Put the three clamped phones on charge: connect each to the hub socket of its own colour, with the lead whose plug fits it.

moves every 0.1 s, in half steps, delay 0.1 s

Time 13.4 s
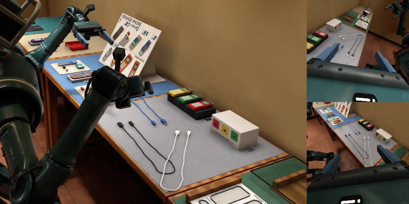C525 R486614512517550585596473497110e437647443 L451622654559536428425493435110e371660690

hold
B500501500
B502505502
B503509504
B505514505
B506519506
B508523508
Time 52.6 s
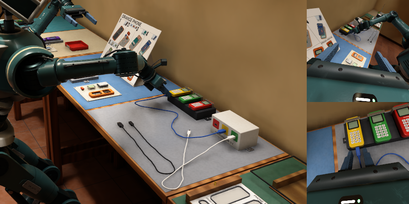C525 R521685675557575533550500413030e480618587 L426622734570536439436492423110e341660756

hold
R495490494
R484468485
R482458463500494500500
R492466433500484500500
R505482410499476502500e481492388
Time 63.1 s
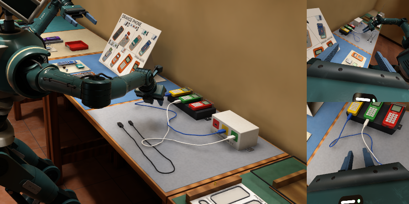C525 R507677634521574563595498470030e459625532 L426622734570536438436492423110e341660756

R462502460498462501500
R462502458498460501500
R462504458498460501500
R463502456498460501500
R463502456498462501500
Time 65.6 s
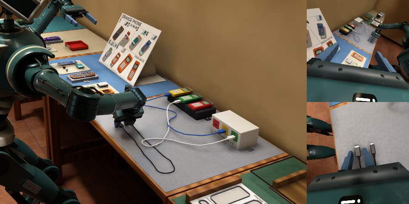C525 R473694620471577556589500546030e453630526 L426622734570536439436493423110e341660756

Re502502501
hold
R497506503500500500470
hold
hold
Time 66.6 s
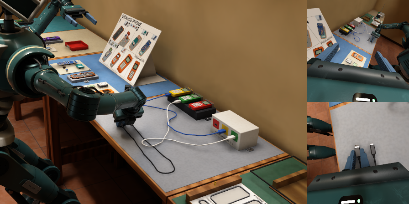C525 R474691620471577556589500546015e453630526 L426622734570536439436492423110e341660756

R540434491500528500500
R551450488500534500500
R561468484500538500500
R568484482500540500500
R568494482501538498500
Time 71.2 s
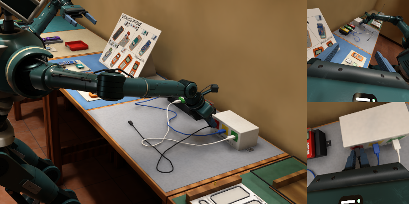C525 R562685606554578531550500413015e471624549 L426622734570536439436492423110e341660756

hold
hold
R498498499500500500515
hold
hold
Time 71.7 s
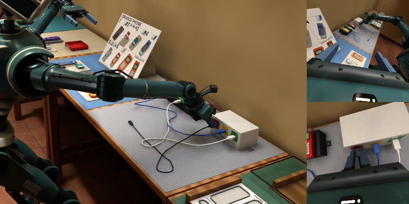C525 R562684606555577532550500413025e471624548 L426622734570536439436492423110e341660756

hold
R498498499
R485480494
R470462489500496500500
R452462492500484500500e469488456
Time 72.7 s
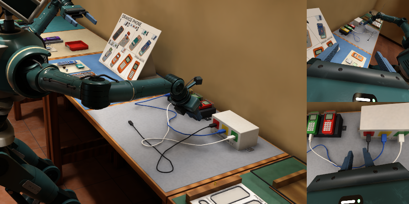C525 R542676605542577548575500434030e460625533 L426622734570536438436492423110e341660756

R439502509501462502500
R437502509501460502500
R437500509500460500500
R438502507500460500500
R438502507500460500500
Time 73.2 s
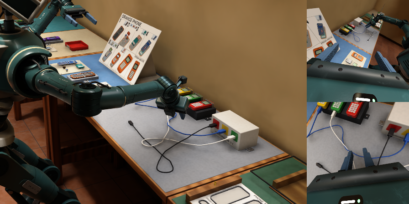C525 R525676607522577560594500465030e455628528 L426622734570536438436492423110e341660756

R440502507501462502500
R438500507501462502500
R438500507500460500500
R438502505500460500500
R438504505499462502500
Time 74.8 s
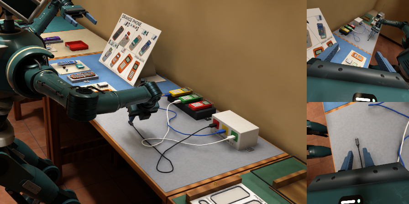C525 R488684613474576559591500541030e453630526 L426622734570536439436492423110e341660756

R494510513
R488522528500498500500
R483528537e522492519
R482528539e521490521 Le502502499
R484528533
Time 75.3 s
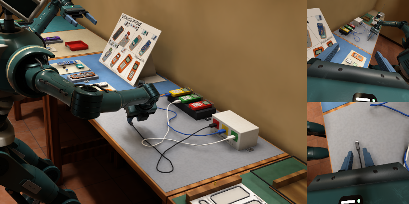C525 R484689620473576559591500542030e457629529 L426622734570536439436493423110e340659756

R490526526
R492522519
R495516511
R496508505
hold
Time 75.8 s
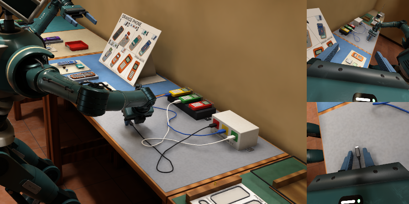C525 R483694625473576559591500542030e459629532 L426622734570536439436493423110e341660756

hold
R498504501500500500470
hold
hold
hold
hold
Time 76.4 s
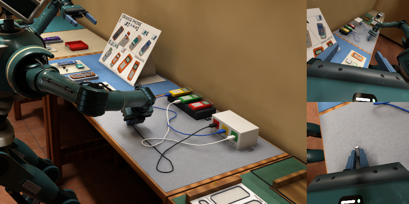C525 R482694625473576559591500542011e459629532 L426622734570536439436493423110e341660756

hold
R507492504
R513468506500504500500
R519452508500512500500
R521450506500522500500
R525456507500530500500
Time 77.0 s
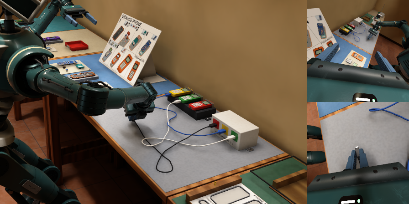C525 R485688626475576560592500538011e459628532 L426622734570536439436492423110e341660756

R531464509501536498500
R535472508501536498500
R541478510502536501500
R543486510502536501500
R545492511501538498500
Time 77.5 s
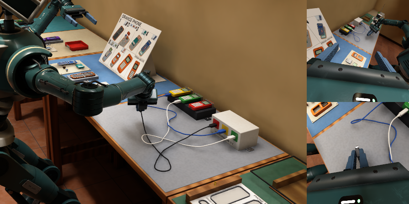C525 R494679628497576565600500504011e457627530 L426622734570536439436492423110e341660756

R545496511501538498500
R545498511500536500500
R545498509500536500500
R547498510500536500500e514482517
R546500507501536498500e515480519
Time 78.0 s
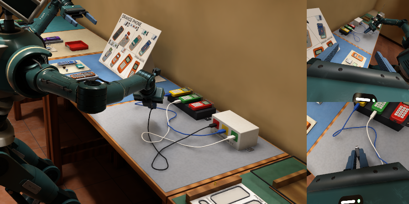C525 R507678631519576562596500471011e460625533 L426622734570536439436492423110e341660756

R546498507501538498500e519490522
R545500509500538500500e520488525
R546502507500536500500e521488527
R545500509501536498500
R543502509500538500500
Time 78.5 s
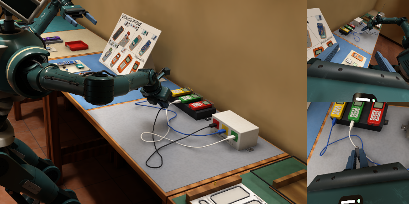C525 R519678634539576552580500441011e465621540 L426622734570536439436492423110e341660756

R541504508500538500500
R541508508500538500500
R541512510502534499500
R542516514502530499500
R537520515500522500500e522494546
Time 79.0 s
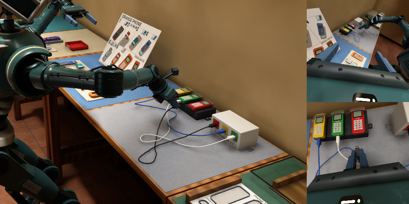C525 R529680636553576538559500419011e471621548 L426622734570536439436492423110e341660756

R533522516
R524514511
R509508505
hold
hold
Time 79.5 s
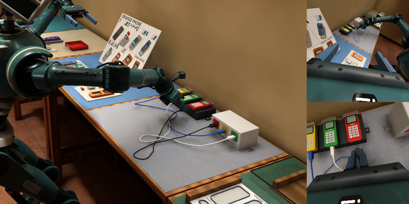C525 R537685639556576533551500414011e475620556 L426622734570536439436492423110e341660756

R508498507
R516498511
R515498513
R514500508
R512500508
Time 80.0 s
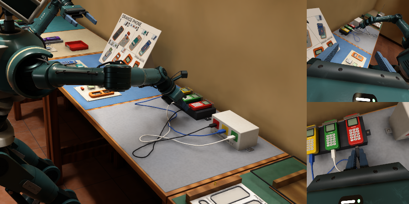C525 R539684641556576533551500414011e476620560 L426622734570536439436492423110e341660756

R512500508
R513498506501500498500
hold
hold
R512498508
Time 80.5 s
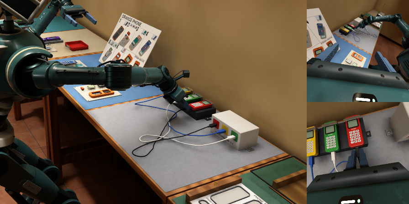C525 R540685642555577532551500414011e476620561 L426622734570536439436493423110e341660756

R514498508
R516498511
R516498511
hold
hold
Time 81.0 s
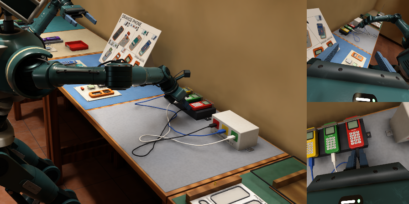C525 R541685642555577532550500414011e477621562 L426621734570536439436493423110e341660756

hold
R505498504
R498498499
R496498499
hold
hold
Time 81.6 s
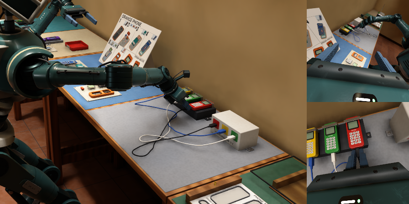C525 R541685642556576533550500414011e476621561 L426622734570536439436492423110e341660756

R496498501500500500529
hold
hold
hold
hold
hold
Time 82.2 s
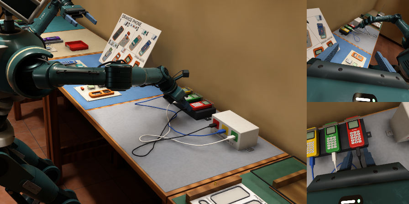C525 R540684642556576533550500414040e476621560 L426622734570536439436492423110e341660756

R495490496
R482472489
R472456475
R465446456501500498500
R464446439503500497500e461490426
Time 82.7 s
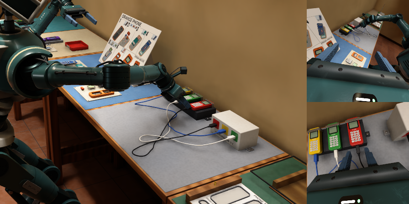C525 R537679639556576533550500414040e474619556 L426622734570536438436492423110e341660756

R466452425503500497500
R469458420503500497500
R471462423503500497500
R473466434
R478474446501500498500
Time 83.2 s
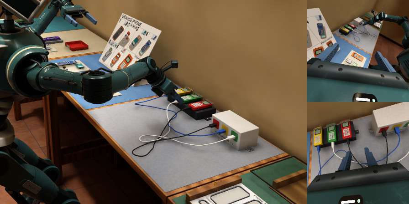C525 R527665618559572535550500414040e458622532 L426622734570536438436492423110e341660756

R487484465
R496492484
hold
hold
hold
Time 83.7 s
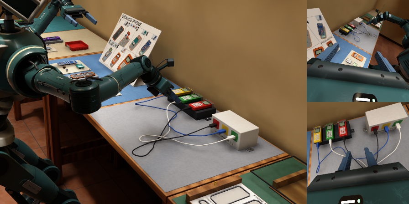C525 R525661612560572535551500414040e455625528 L426622734570536438436492423110e341660756

hold
hold
hold
hold
hold
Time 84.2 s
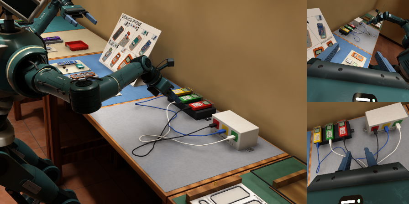C525 R525661612560572535550500414040e455624528 L426622734570536439436492423110e341660756

hold
hold
hold
hold
hold
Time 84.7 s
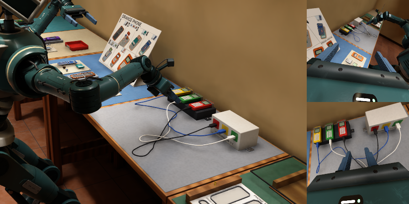C525 R525661612560572535550500414040e455624528 L426622734570536439436492423110e341660756

done
